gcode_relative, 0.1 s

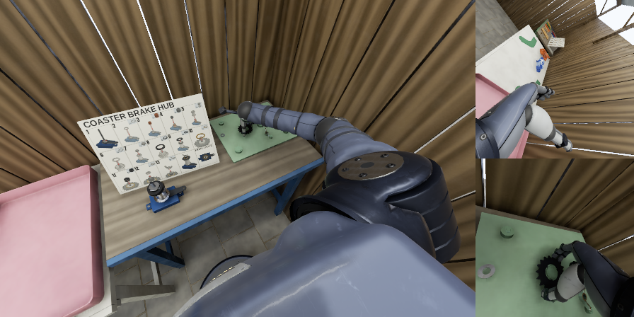R 603 -456 880, 1 -1 -100, 69 -73 1, 68, tips 15 5 125, 24 88 126, 6 88 125, -10 40 62, -21 39 57. L 476 444 1339, 100 1 7, -2 -92 40, 96, tips 15 12 123, 21 -106 124, 4 -106 125, -13 -107 122, -28 -104 102. Base. Head -36 55. Camera 108 -43 1519, 47 -34 -82, -59 -80 0

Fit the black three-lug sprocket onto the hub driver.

T1 G91 G1 X0.0 Y0.0 Z0.0 A0.0 B0.0 C0.0 S52.5
T1 M100 (ring) 0.1 -0.1 -2.1
